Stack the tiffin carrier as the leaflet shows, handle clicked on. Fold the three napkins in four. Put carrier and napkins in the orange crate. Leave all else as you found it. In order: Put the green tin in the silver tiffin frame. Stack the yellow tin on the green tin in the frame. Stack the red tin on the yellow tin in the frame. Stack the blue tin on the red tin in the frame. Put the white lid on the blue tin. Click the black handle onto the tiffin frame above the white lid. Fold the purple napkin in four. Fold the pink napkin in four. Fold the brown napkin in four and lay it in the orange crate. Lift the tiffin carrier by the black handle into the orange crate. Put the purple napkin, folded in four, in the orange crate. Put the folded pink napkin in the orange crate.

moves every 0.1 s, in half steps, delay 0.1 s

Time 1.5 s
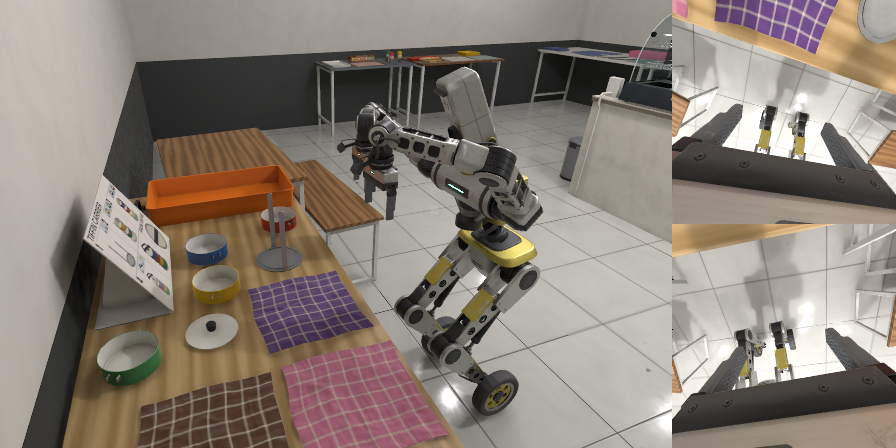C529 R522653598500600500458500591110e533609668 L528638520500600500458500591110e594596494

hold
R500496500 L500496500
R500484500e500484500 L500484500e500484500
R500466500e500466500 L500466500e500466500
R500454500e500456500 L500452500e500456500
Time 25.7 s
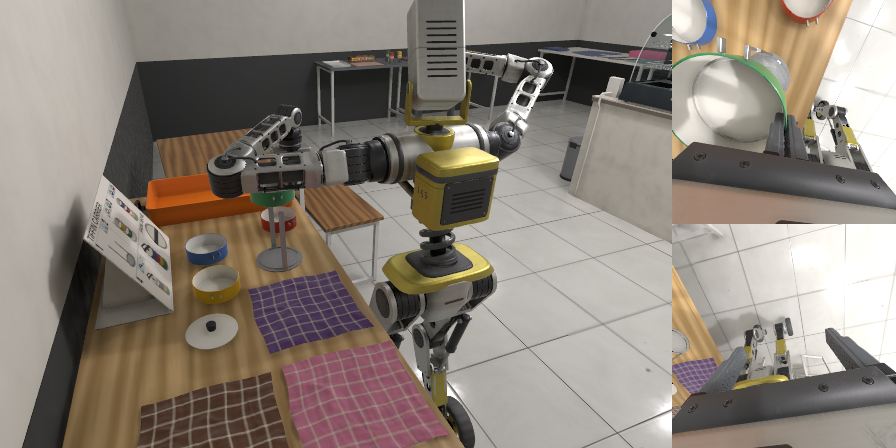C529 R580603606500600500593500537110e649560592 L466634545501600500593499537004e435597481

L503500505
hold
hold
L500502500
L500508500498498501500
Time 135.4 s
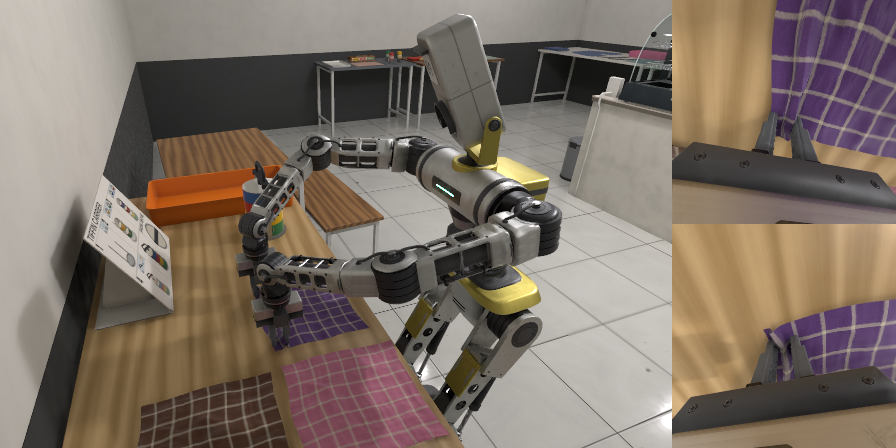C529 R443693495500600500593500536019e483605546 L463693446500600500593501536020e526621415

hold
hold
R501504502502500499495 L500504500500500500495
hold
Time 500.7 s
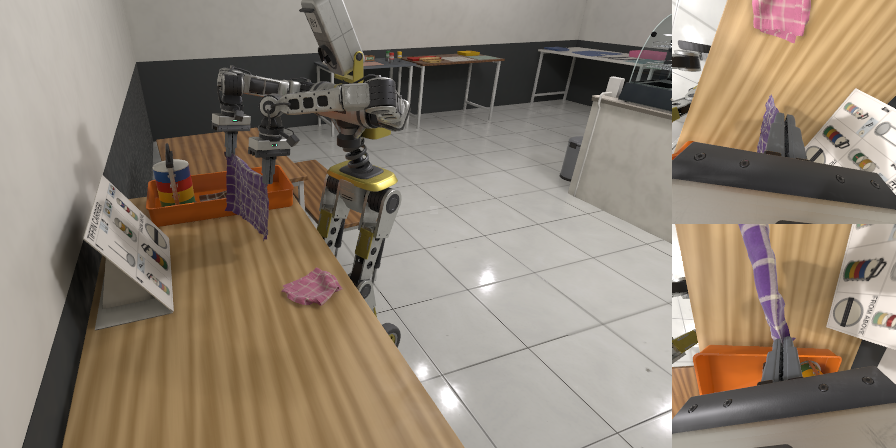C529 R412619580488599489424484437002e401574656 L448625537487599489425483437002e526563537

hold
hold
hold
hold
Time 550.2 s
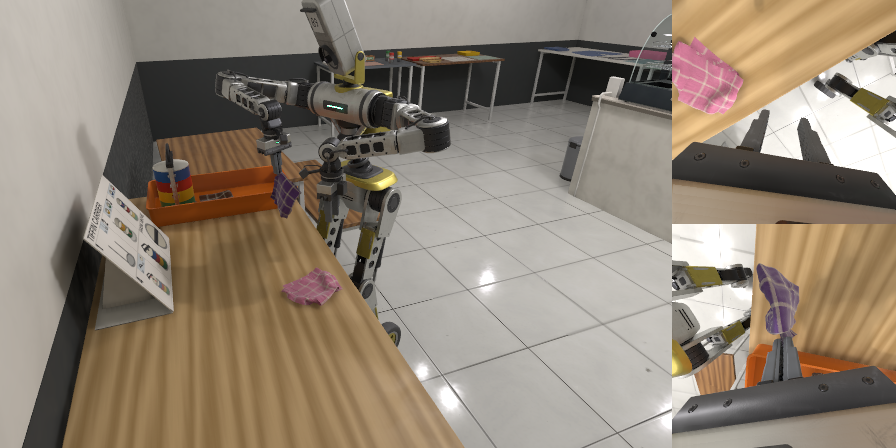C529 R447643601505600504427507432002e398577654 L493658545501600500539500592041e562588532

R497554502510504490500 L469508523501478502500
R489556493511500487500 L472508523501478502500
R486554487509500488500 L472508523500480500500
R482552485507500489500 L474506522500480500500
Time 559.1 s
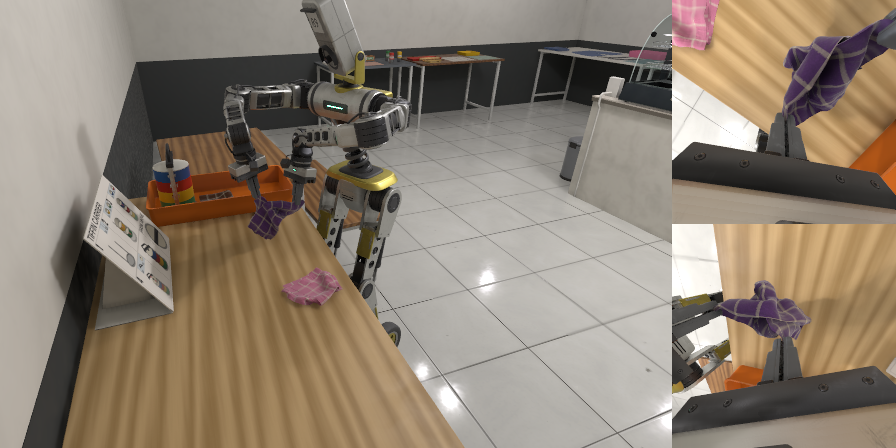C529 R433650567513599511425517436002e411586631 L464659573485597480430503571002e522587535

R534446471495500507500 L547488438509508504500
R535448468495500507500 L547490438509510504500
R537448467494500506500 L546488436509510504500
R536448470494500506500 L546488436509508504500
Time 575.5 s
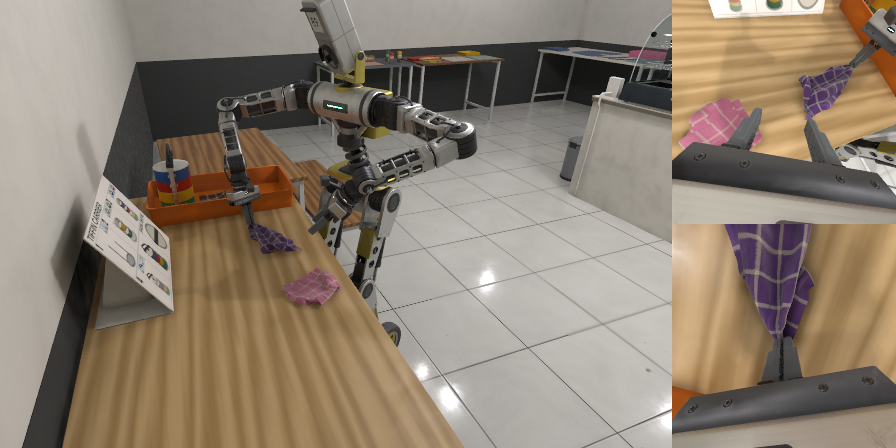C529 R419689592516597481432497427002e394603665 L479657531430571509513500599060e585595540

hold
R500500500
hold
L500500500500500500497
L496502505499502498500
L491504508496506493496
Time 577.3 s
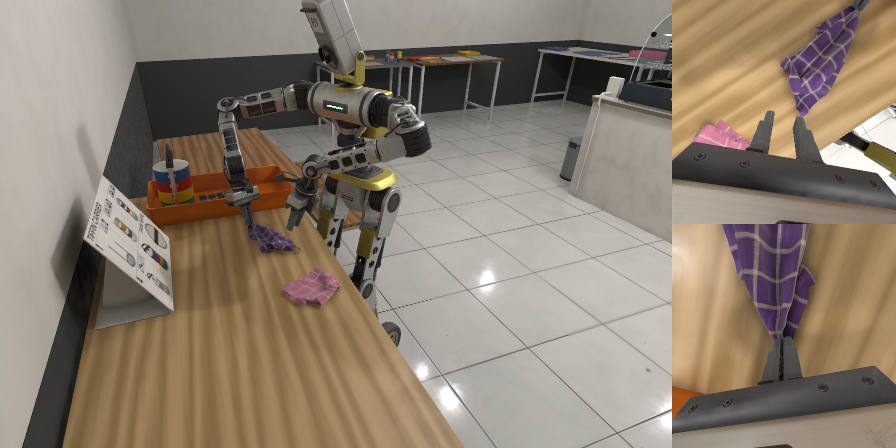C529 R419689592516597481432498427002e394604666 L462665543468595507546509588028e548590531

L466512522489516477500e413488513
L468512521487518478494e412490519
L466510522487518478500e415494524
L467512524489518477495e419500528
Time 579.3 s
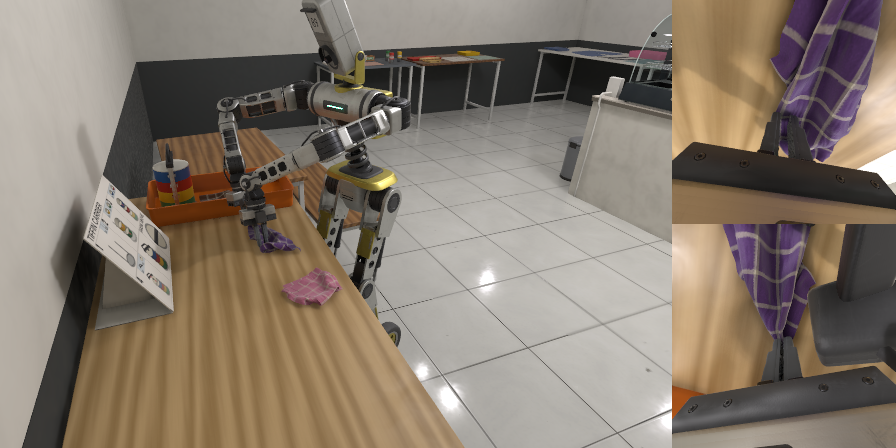C529 R419689593517597481432498427002e394604666 L436691557513596476589500546012e491604558

L517500469
L518500467
L518500467
L517498465
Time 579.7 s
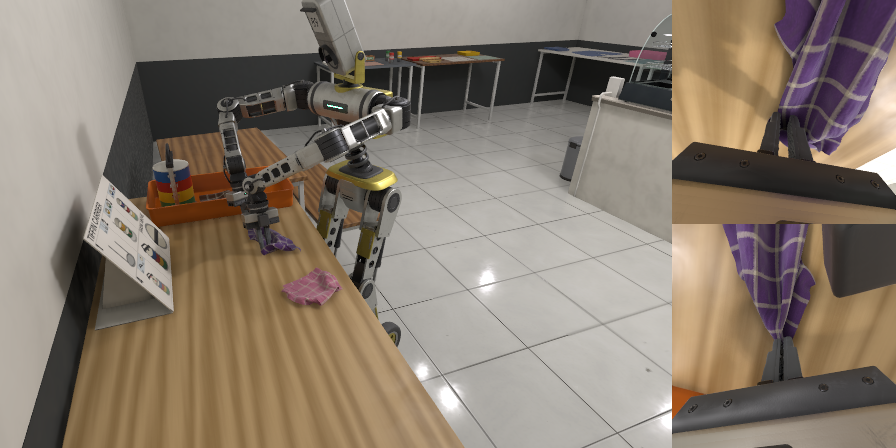C529 R419689592517597481432498427002e394604666 L439691551513596476589500546012e494602554

L517500465
L518502464
L519502466
L518500467
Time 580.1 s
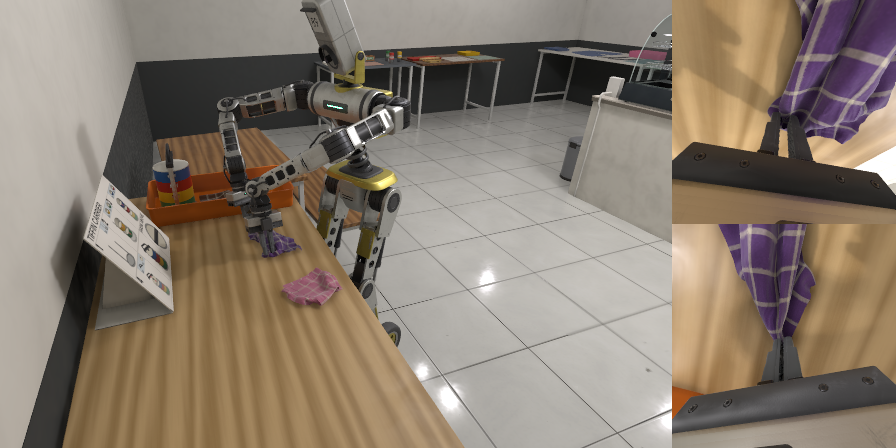C529 R419689592517597481432497427002e394604666 L442690545513596476589500546012e498602550

L515500470
L513500474
L510500481
L505500488e499494498
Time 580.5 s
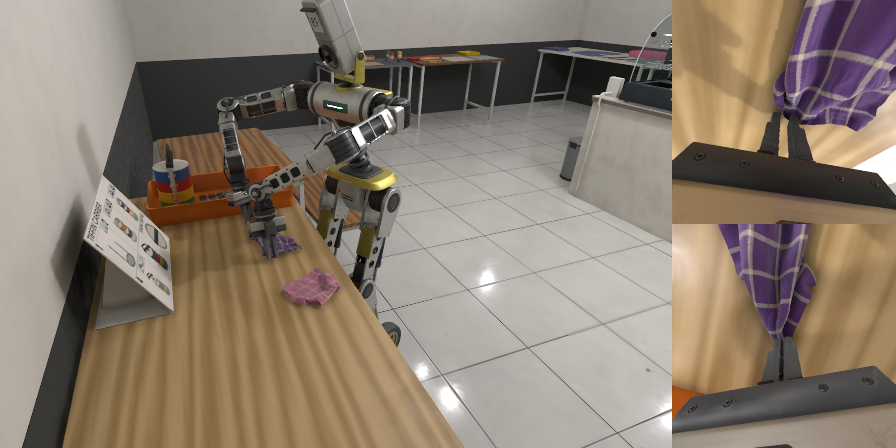C529 R419689593517597481432498427002e394604666 L447691538513596476589500546012e502602547

hold
hold
hold
hold
hold
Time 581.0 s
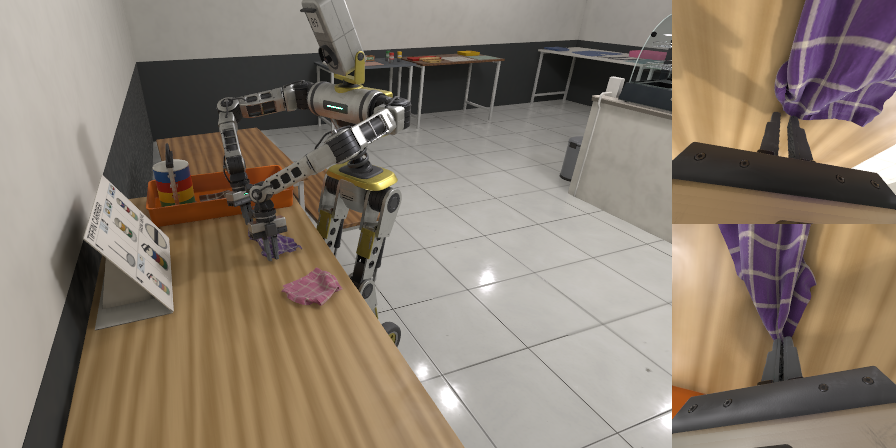C529 R419689593517597481432498427002e394604666 L447691536513596476589500546012e502601547

L500496500503500501500
L501490502506500503500
L501484502509500504500
L501480502513500506509
L499478503517498509500
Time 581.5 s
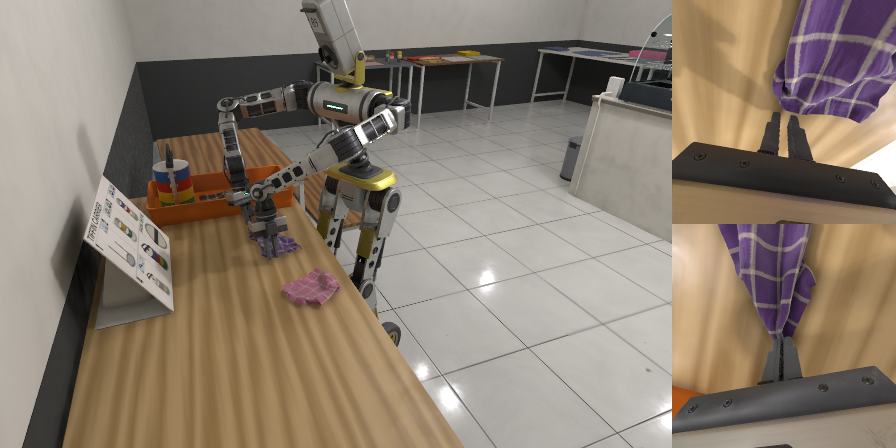C529 R419689592517597481432498427002e394604666 L447689536511597479589500546012e504600545

L500480504518498511509
L501484506519496510500
L501486506519496510509
L502488508520496511500
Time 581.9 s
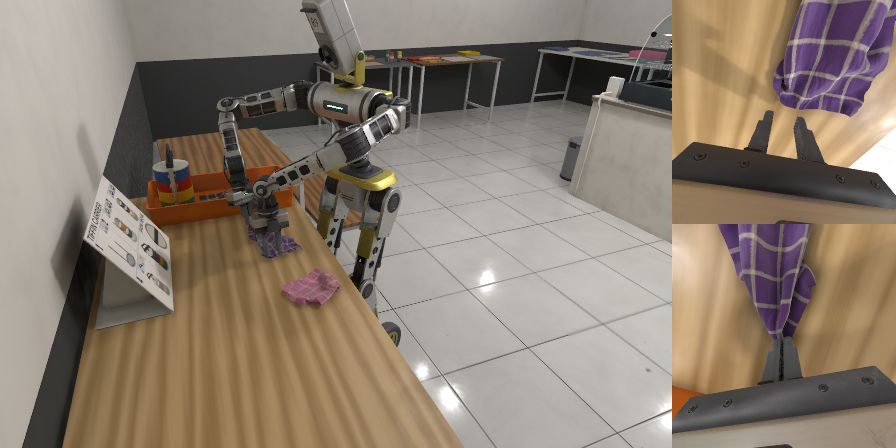C529 R419689593517597481432498427002e394604666 L447684537504600492588500548030e510598541

L501488509520496511506
L501488506518496508500
L500490504516498507503
L500492504510498506500
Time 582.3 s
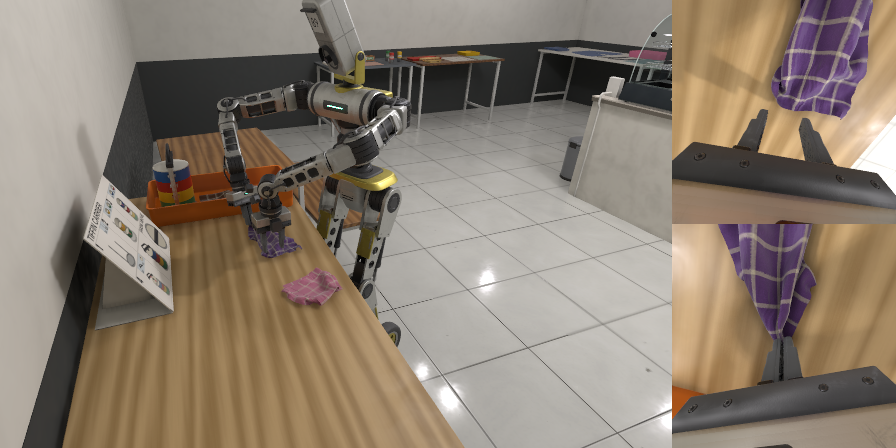C529 R419689593517597481432498427002e394604666 L448682539497600506587499550045e516599538

L502496503506498503500
L501498502504500502500
hold
hold
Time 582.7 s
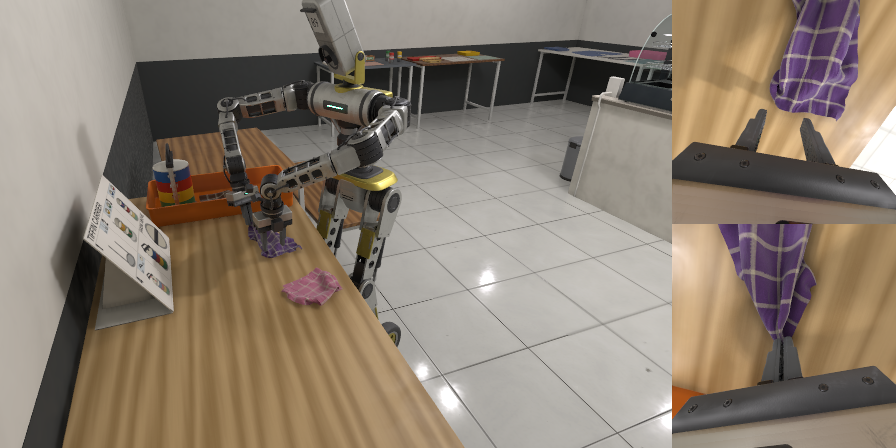C529 R419689593517597481432498427002e394604666 L448681540494599512586499551048e518600537

hold
L493506516497506499482
L487512529497510499468
L482520536497508499500e473504513
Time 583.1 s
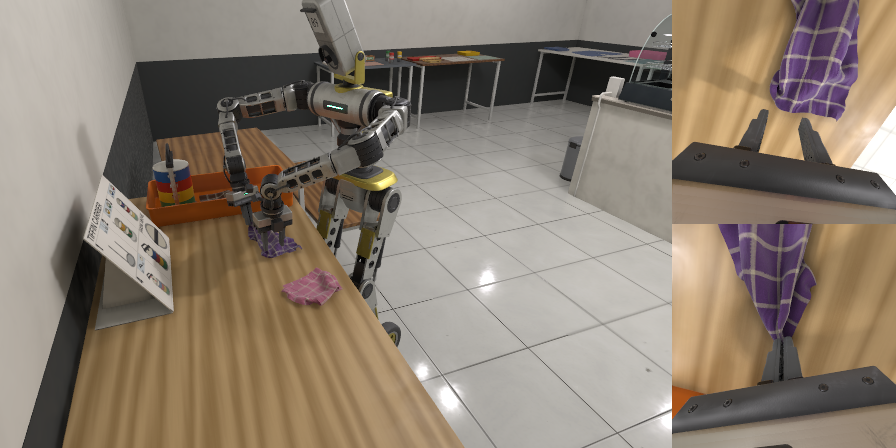C529 R419689593517597481432498427002e394604666 L448681540494599512586500550043e518600537

L482526533
L487528526
L493532516
L495528507
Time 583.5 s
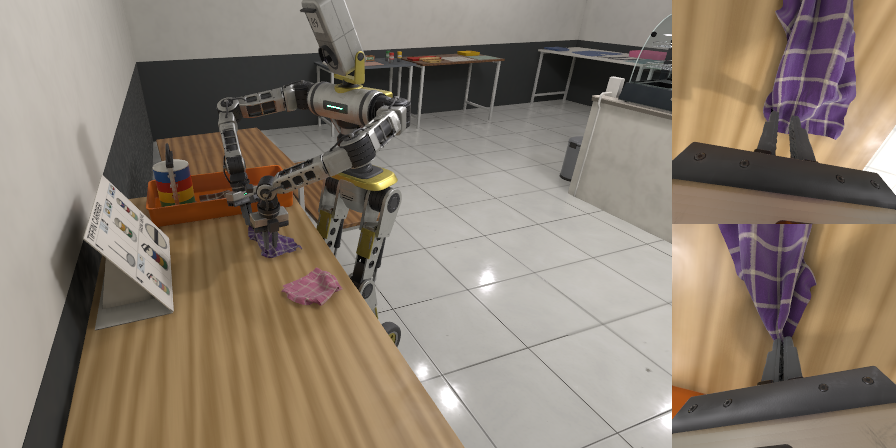C529 R419689593517597481432498427002e394604666 L444686547495599511589500546016e513602540

L499524503500500500497
L501516497
L503510494500500500504
L503506489
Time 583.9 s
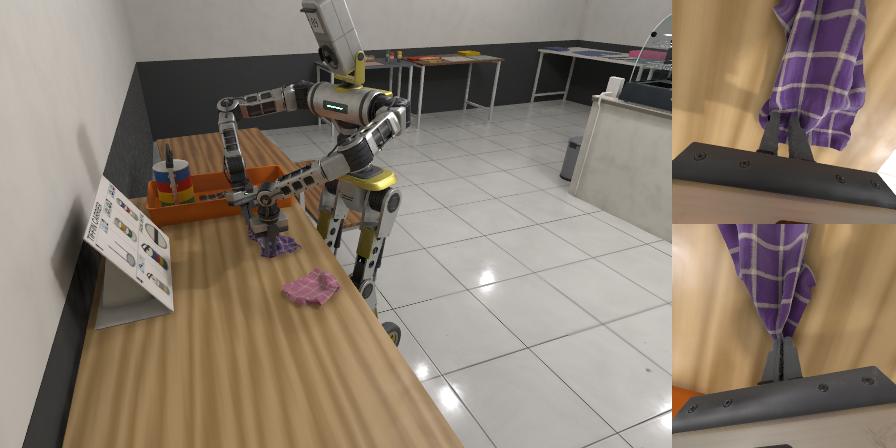C529 R419689593517597481432498427002e394604666 L443691548495599511589500546013e511605541

L504504484500500500503
L506502478
L506500478500500500503
L505500481
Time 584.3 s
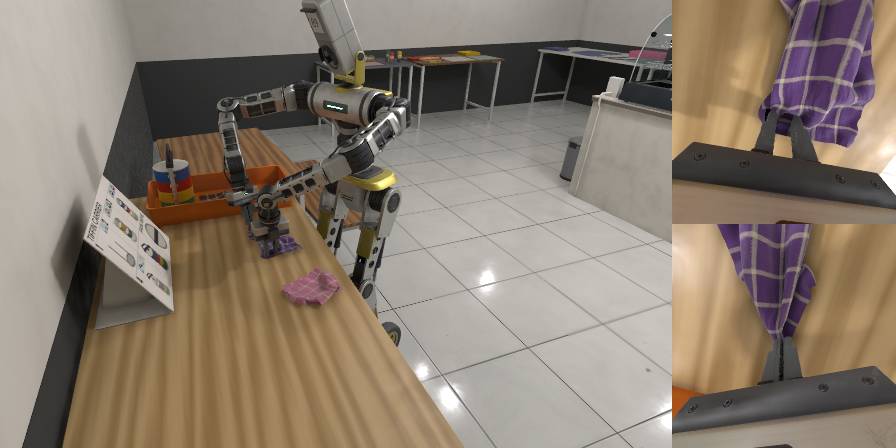C529 R419689592517597481432498427002e394604666 L444692545495599511589500546020e512606541

L503502482
L504502486
L504502491
L502500496
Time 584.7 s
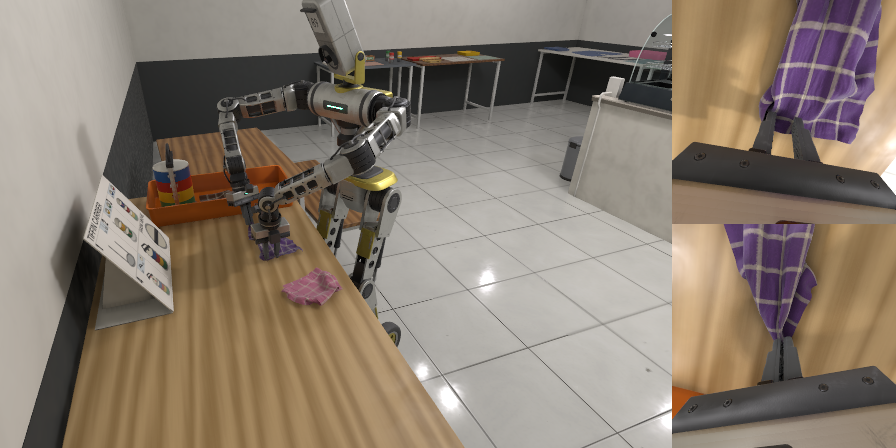C529 R419689592517597481432498427002e394604666 L445692541495599511589500546023e513607541

hold
hold
L499500498498500501504
L498500497499500503508
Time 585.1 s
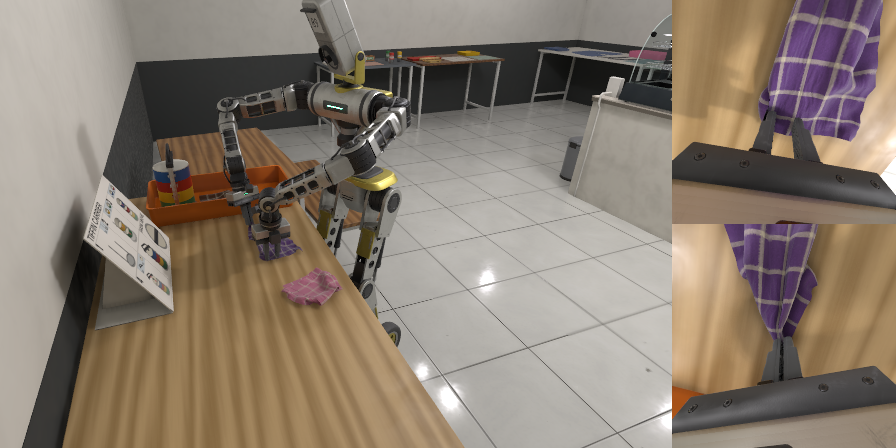C529 R419689592517597481432498427002e394604666 L445692541495599511589500546024e513607540

L495500496498500504500
L495500496498500504504
hold
L497500495500500500504
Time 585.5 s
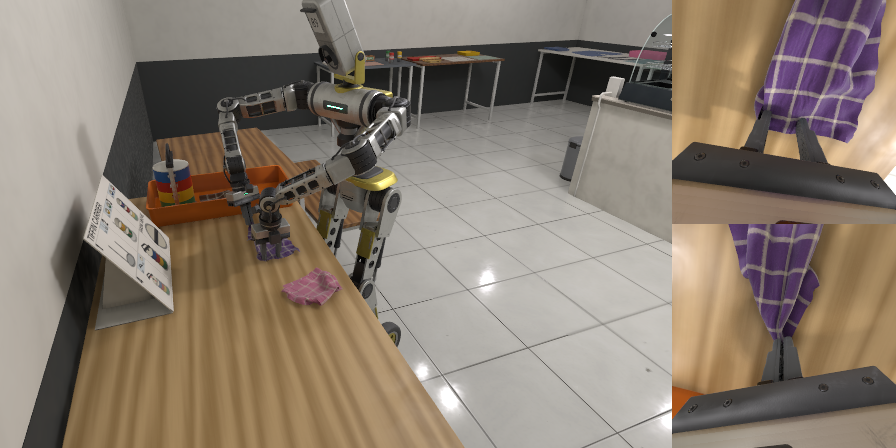C529 R419689592517597481432497427002e394604666 L445692540492599510589503546035e514607540

hold
L495502496500500500504
hold
L496500498500498500504
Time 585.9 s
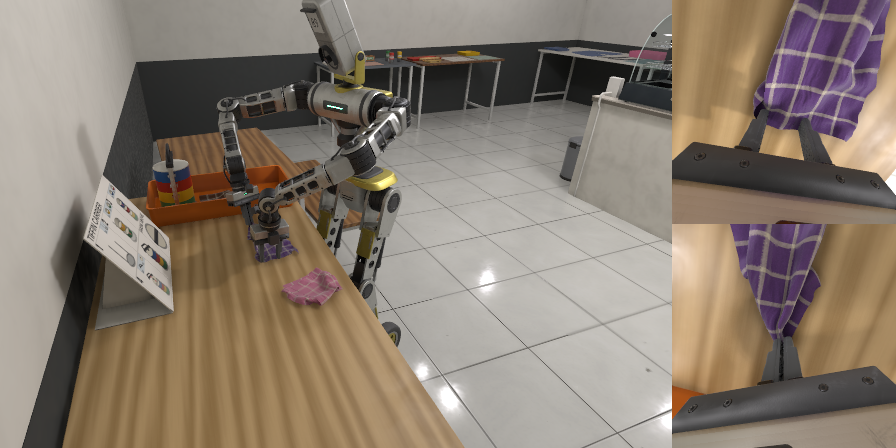C529 R419689593517597481432498427002e394604666 L444692539492599510589503546043e513607541

L496500498
L496500498
hold
hold
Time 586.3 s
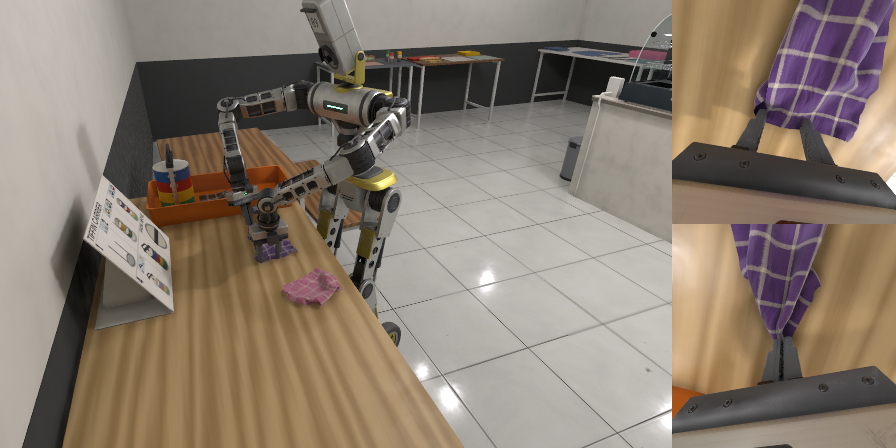C529 R419689593517597481432498427002e394604666 L443692539492599510588503547047e513607541

hold
L498502501498500501500
L498504504498500504504
L497502502
L497504499500502500505
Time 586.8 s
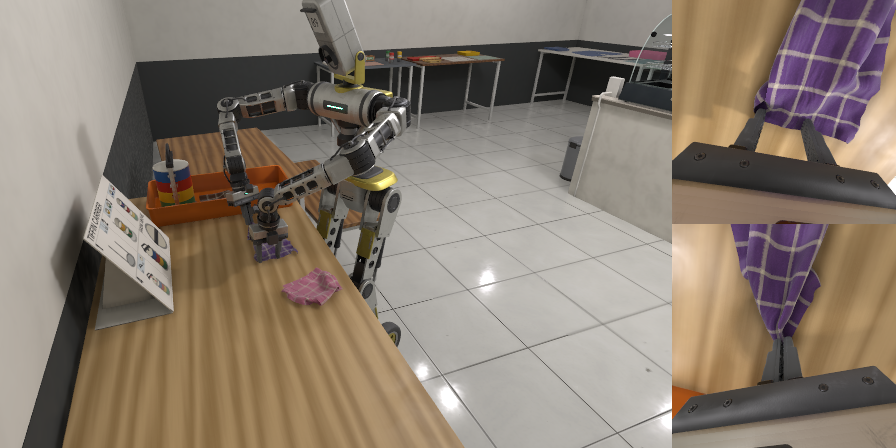C529 R419689593517597481432497427002e394604666 L443692539491599509588504547051e513607541

L496504498
L496504498500500500504
L496504498
L496504498500500500497
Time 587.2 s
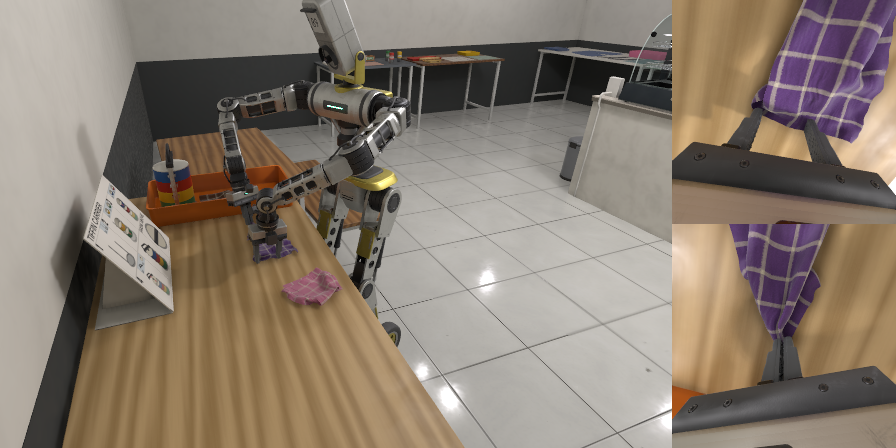C529 R419689593517597481432498427002e394604666 L442692539491599509589504546059e512608541

L496504498502500496500
L497504499505500493500
L497500499506500487500
L498498501507500484496
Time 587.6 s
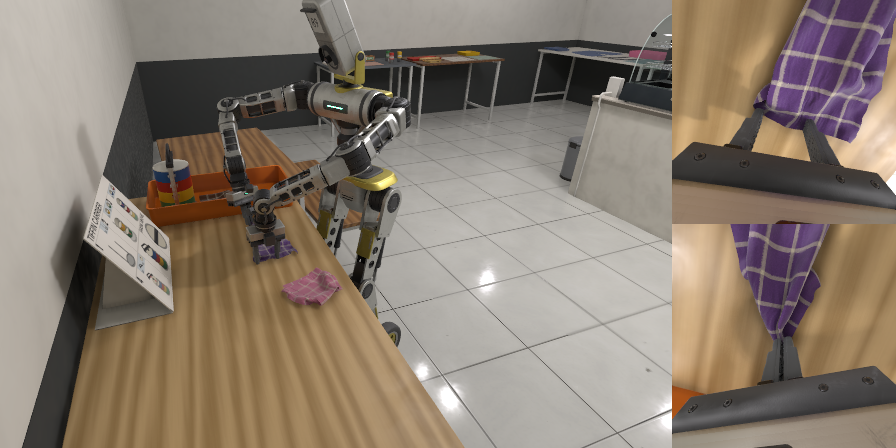C529 R419689593517597481432498427002e394604666 L442692539494599511589500546056e510609543

L497498499506500487500
L496500498503500494494
L494502497
L494502497500500500495
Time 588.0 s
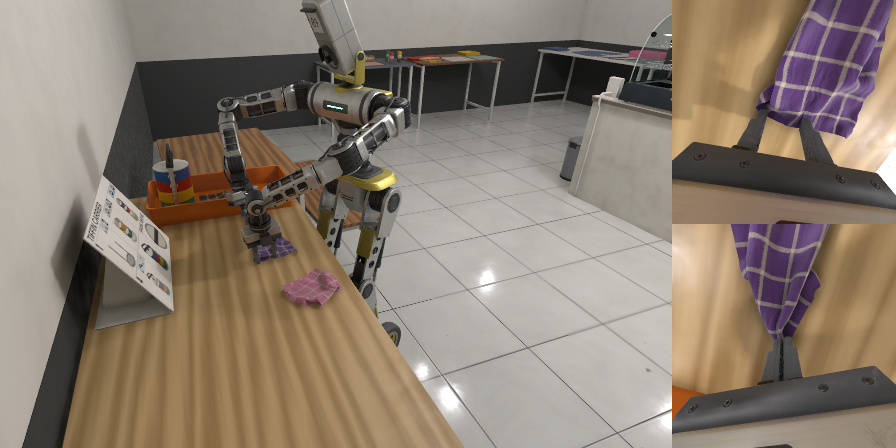C529 R419689593516597481432497427002e394604666 L441692538503599515588490546046e504610547

L491502496
L491502496500500500496
L491502496
L494502497499500503500
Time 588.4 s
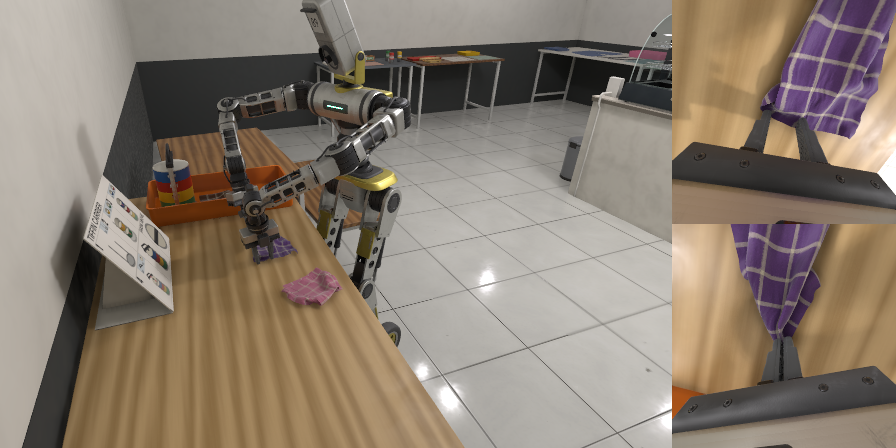C529 R419689593516597481432498427002e394604666 L440692538504599515588490546036e502611549

L496504498494500510500e519488482
L499504498491500517500
L499502498494500513500
L500500500
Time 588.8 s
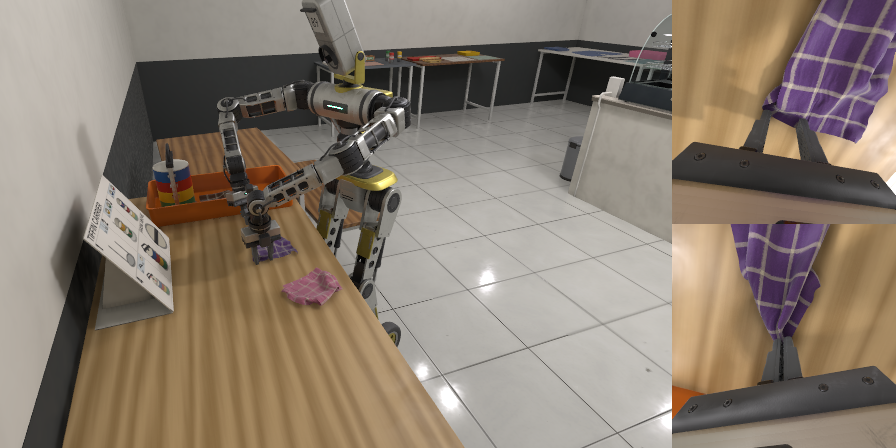C529 R419689593517597481432498427002e394604666 L439692537496599511589498546036e505609546

hold
hold
L500492500500500500496
L499484503500500500490
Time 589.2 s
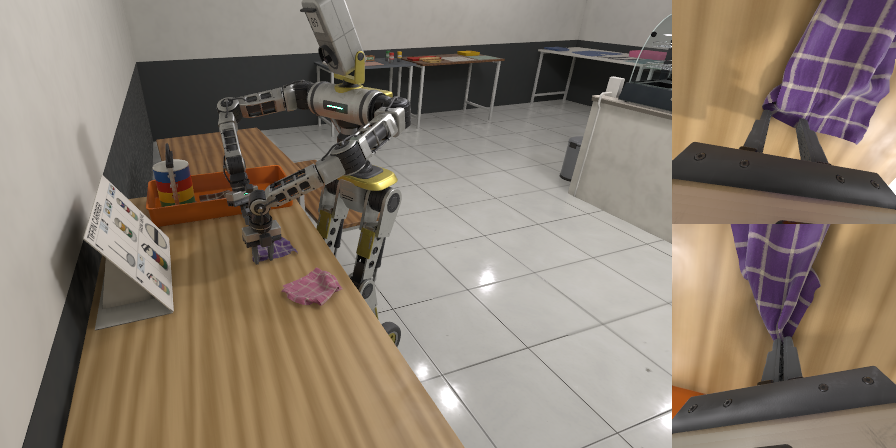C529 R419689593517597481432498427002e394604666 L439692537495599511589499546036e506609545

L495482507
L493486511
L493496511
L493504508
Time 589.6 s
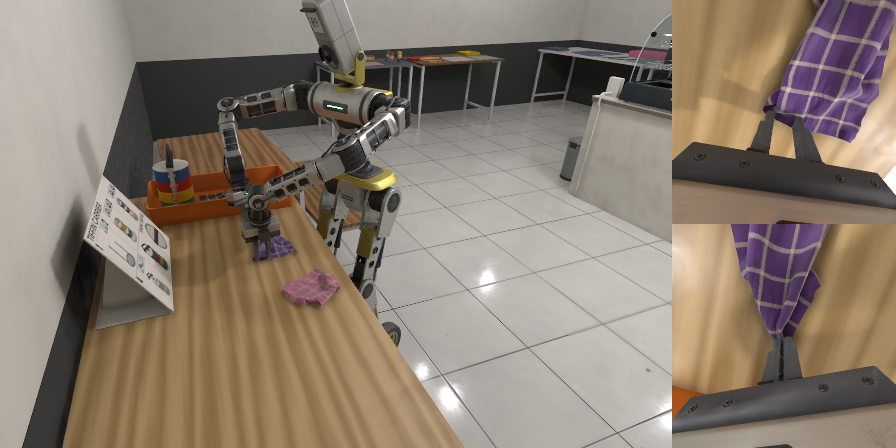C529 R419689593517597481432498427002e394604666 L438689539495599511589499546026e506607545

L496512505
L499514503500500500497
L500512500
L501510497
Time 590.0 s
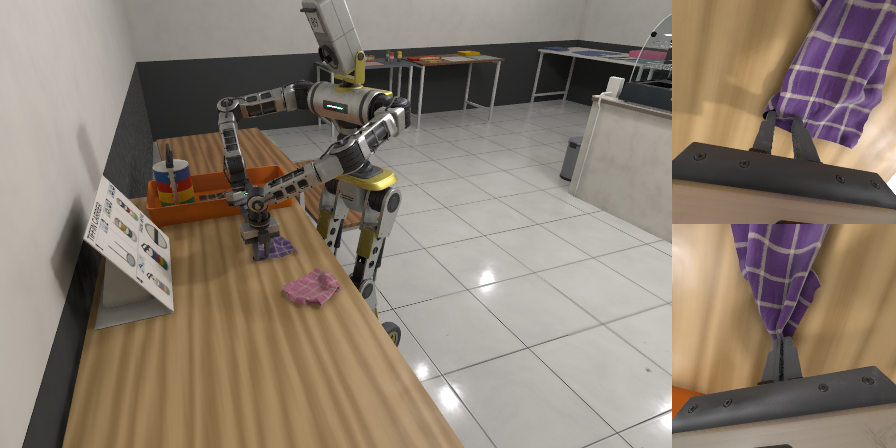C529 R419689593517597481432498427002e394604666 L437691540495599511589499546023e505608546

L500506496
hold
L502502499
hold
hold
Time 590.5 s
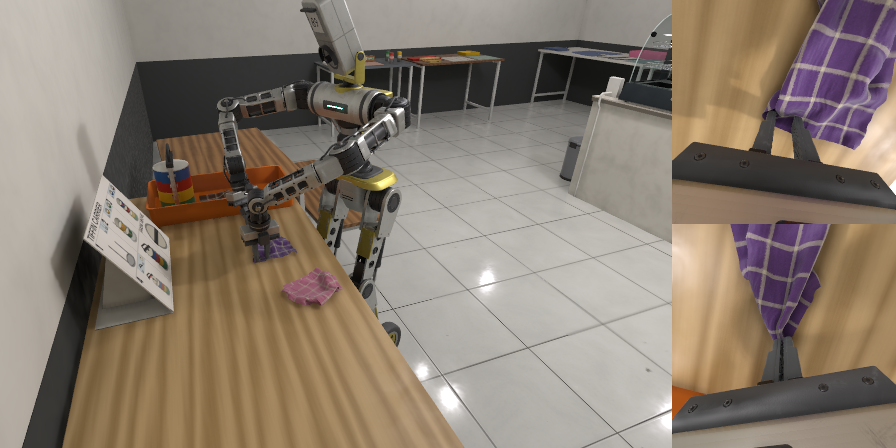C529 R419689593517597481432498427002e394604666 L437692539495599511589499546023e505609546

hold
L502502499500500500497
L502502499500500500497
L500502500500500500497
L500502500500500500490
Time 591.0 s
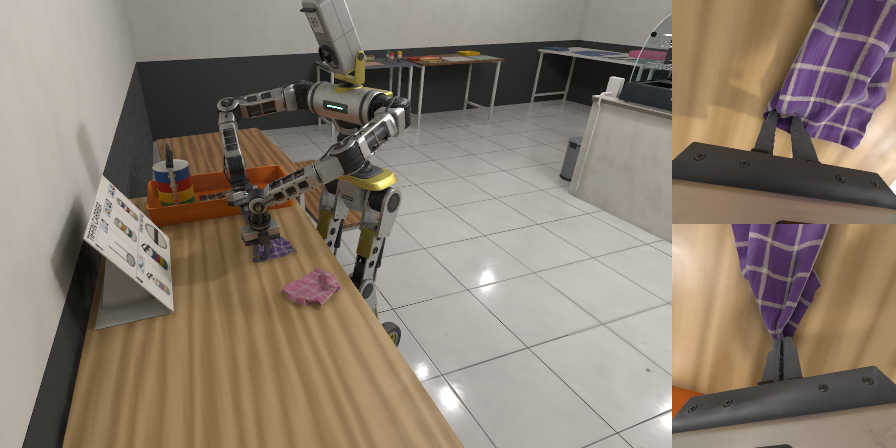C529 R419689593517597481432498427002e394604666 L438692539495599511589500546020e505609546

L500502500500500500497
L500502500500500500505
hold
hold
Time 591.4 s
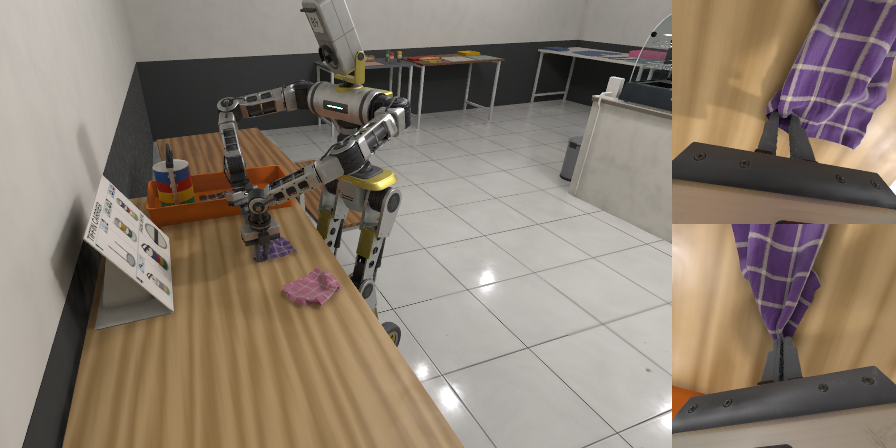C529 R419689593517597481432498427002e394604666 L438692539495599510589500546015e506609546

L500502500500500500496
hold
hold
hold
L500502500500500500497
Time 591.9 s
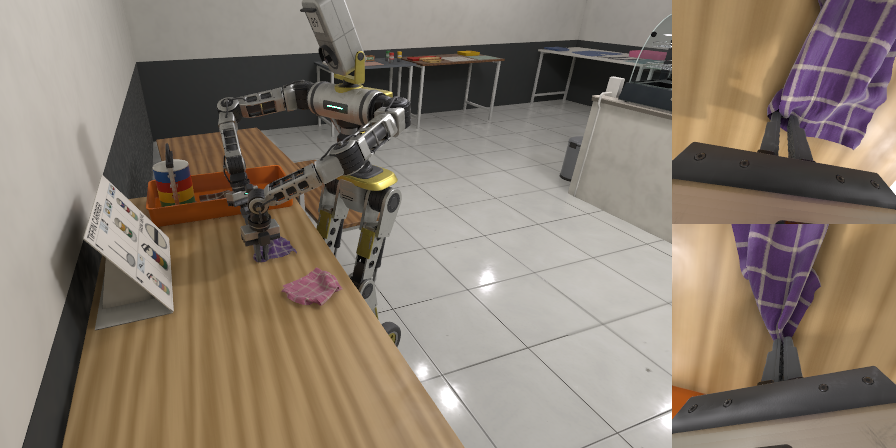C529 R419689593517597481432498427002e394604666 L438692539495599510589500546011e506609546

hold
hold
hold
L500502500500500500497
hold
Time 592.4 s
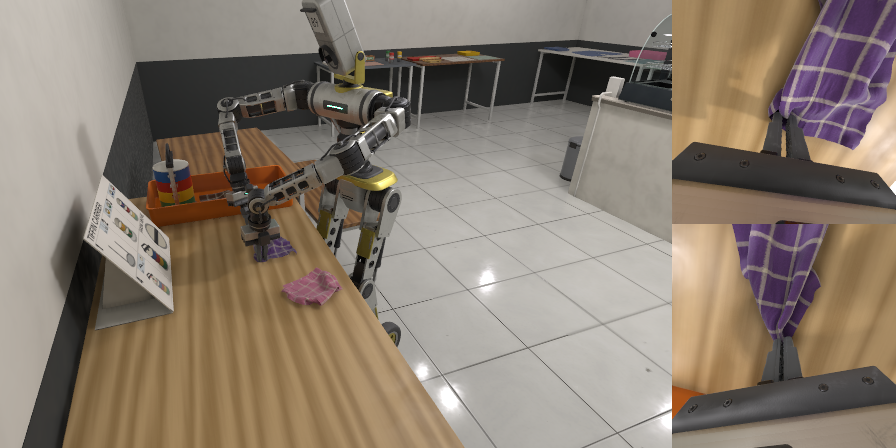C529 R419689593517597481432498427002e394604666 L438692539495599510589500546002e506609546

L500502500500500500505
hold
L500502500502500499495
hold
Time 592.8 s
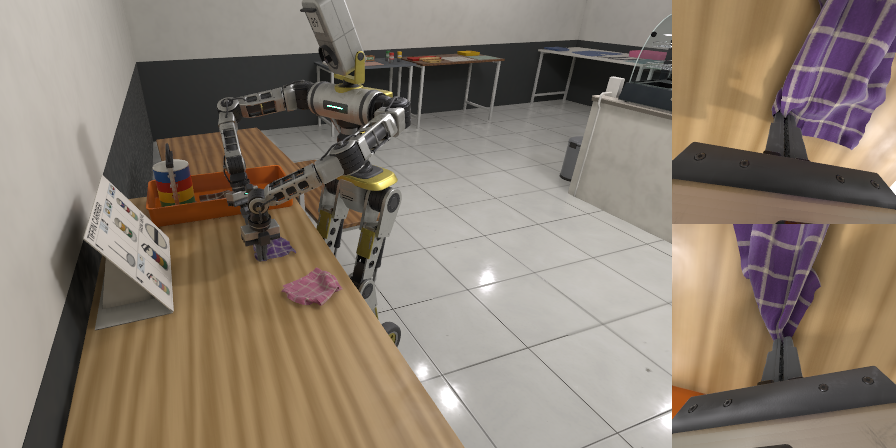C529 R419689593517597481432498427002e394604666 L438692539495599510589500546003e506609546

L500502500500500500500
hold
hold
hold
R500500500501506502500 L500500500
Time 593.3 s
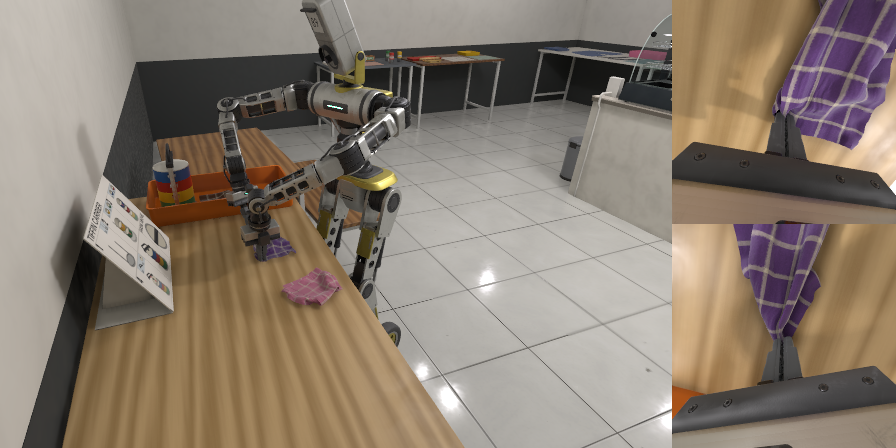C529 R419689593517597481432498427002e394604666 L438692539495599511589500546001e506609546

R500498500503510501500 L501496502500502500500
R499496498503514501500 L501490502
R499494498504518502500 L498484501500504500500
R502490499505524501500 L499478503500504500500
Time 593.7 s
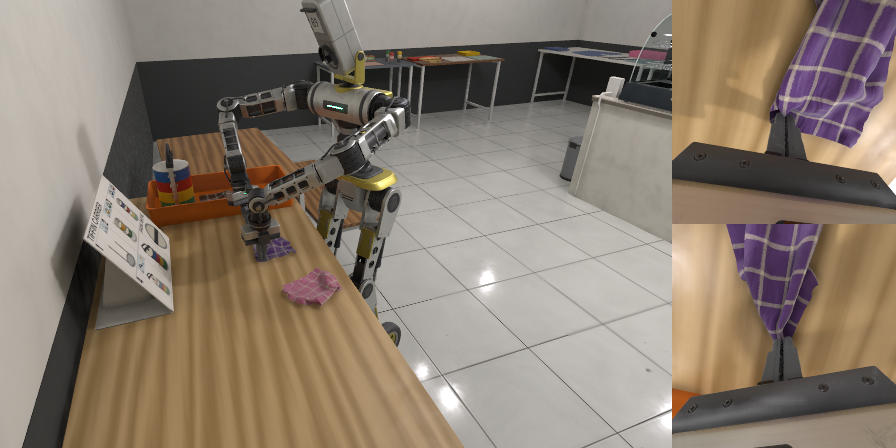C529 R419689592515597482427498431002e394604666 L438691539495599511589500546001e506609546

R502486499508528502500 L502474503500504500500e507476492
R501482497508530502500 L505470501500506500500
R501478497508530502500 L505468501
R500474500506526503500 L506468503
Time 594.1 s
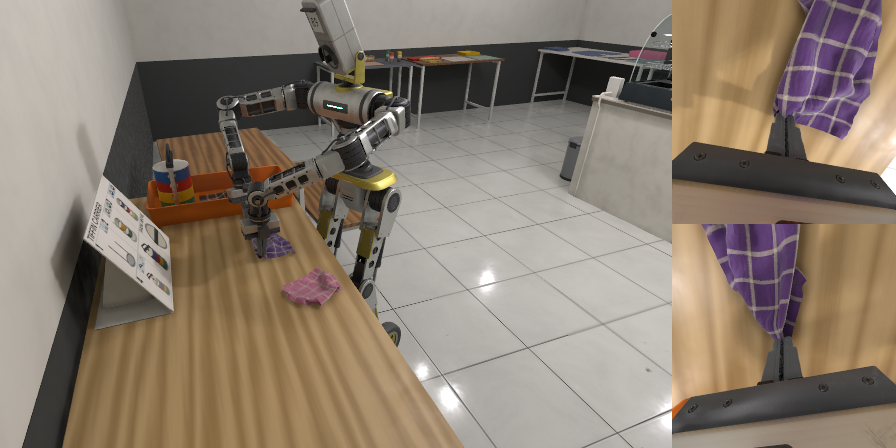C529 R419686592510598484417500444002e394602664 L438687540495599511590500543001e507605544

R501470502505518501500 L507466505
R503462501503506501500 L513462506500498500500
R504456502500496500500 L518456508500494500500
R506450503500490500500e497472506 L524450509500490500500
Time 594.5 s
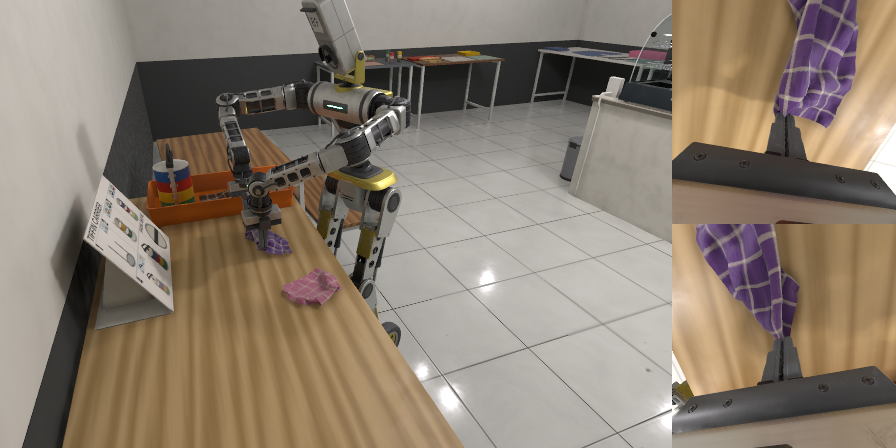C529 R419679592507599487409500459002e394599663 L440679541495599511591500542001e510600541

R511446503500490500500e498468504 L529446513502488499500
R514446504500490500500e496470505 L534446515502488499500e539456480
R515448505500490500500e499474505 L537446516500490500500e541454483
R515452505500488500500 L537450516500490500500
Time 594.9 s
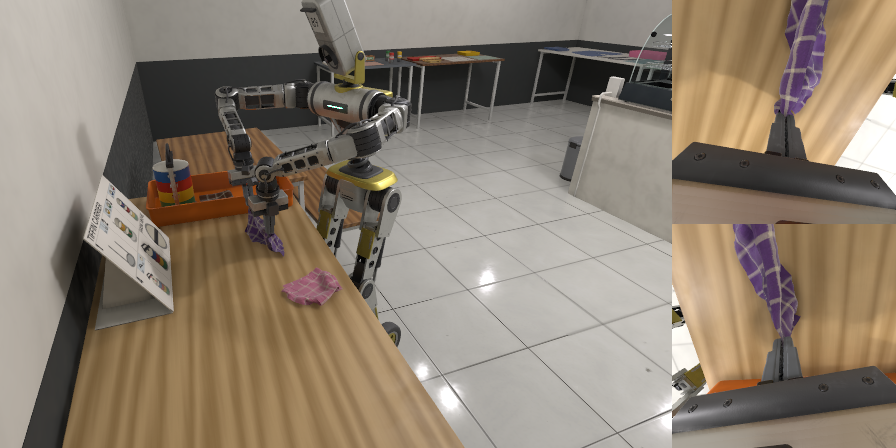C529 R421670593507599487412500453002e393592665 L445669543494599511588500548001e518592537

R517456506500488500500 L538458517502490499500
R519460505500488500500 L538460517502488499500
R525464507502488499500 L539464519500488500500
R526468506500488500500 L543468522500490500500
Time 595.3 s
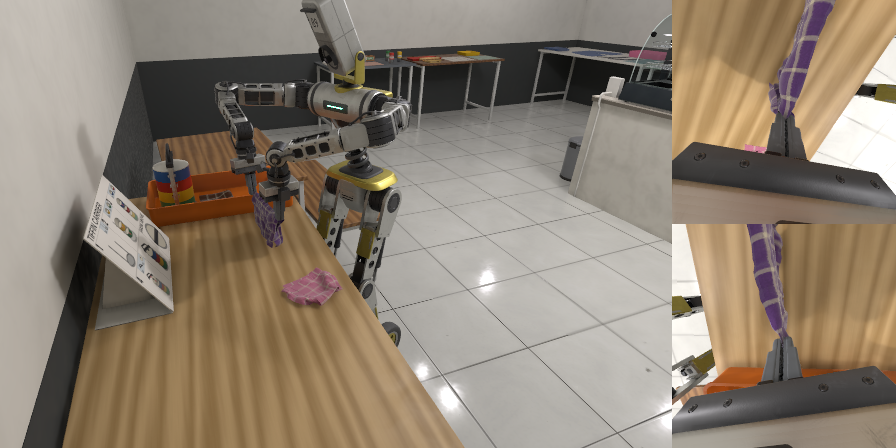C529 R425659594508599488417500445002e393588666 L454658547493599510583500556001e527585534

R527470507500490500500 L544470521502490499500
R525476507500490500500 L542476520502490499500
R523482508500492500500 L535482517500492500500
R519488505500494500500 L528488512499494498500e521484500
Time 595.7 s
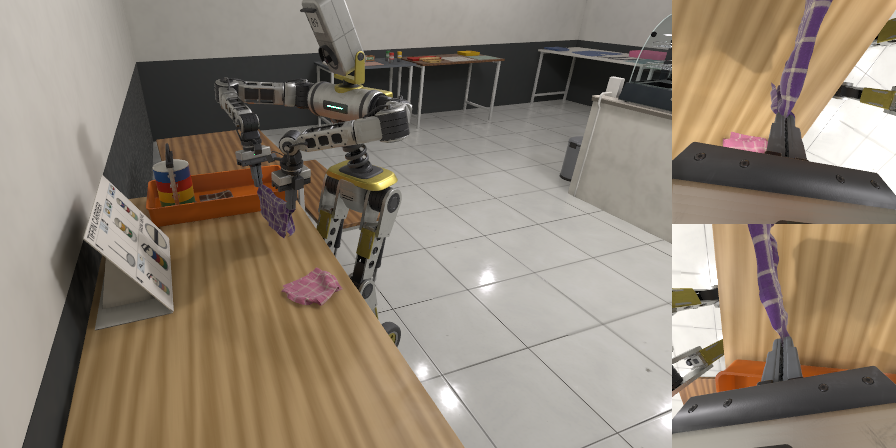C529 R430652596509599488421500438002e393585666 L463652551492599510578500562001e536581532

R514490504500496500500 L519490510
L510496506502498499500
hold
hold
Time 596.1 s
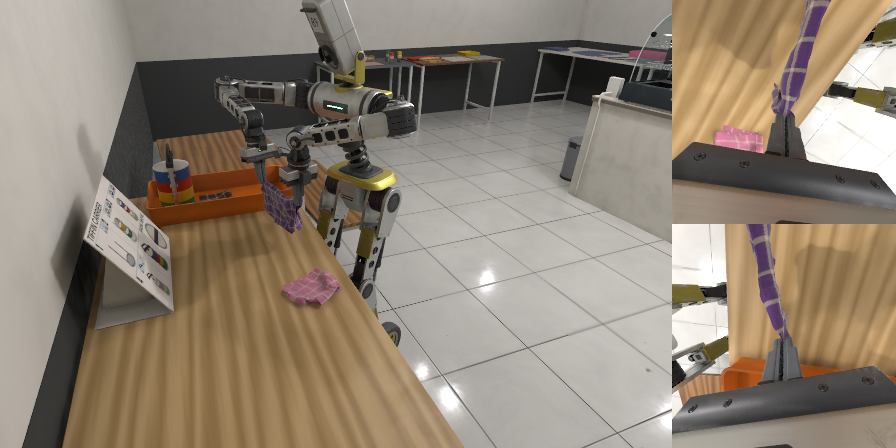C529 R433650597509599489423500436002e394584666 L467649554492599509576500565001e540579532

hold
hold
hold
hold
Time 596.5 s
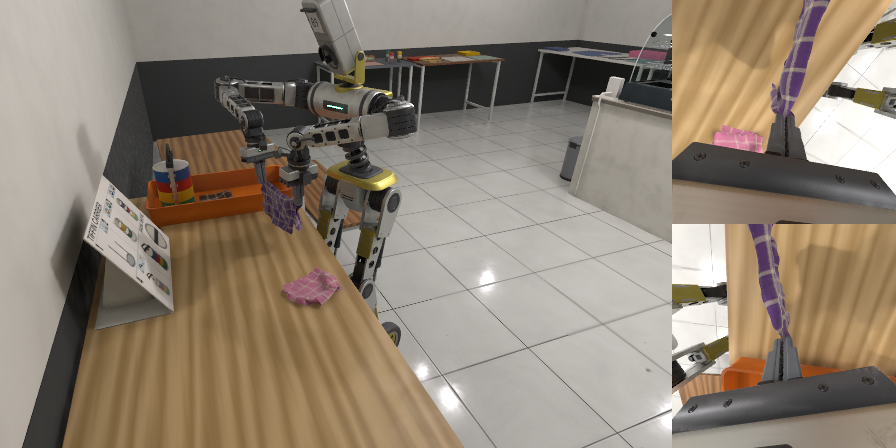C529 R433650597509599489423500436002e394584666 L467650554493599510576500565001e540579532

hold
hold
hold
hold
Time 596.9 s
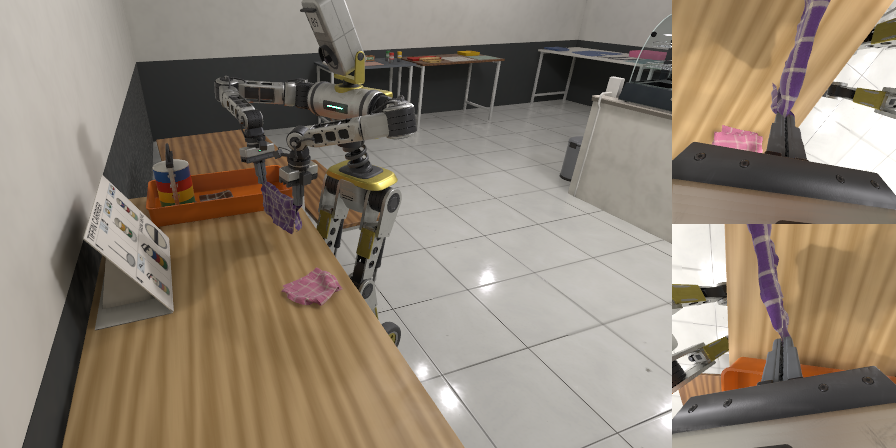C529 R433650597509599489423500436002e394584666 L467650554493599510576500565001e540579532

hold
hold
hold
hold
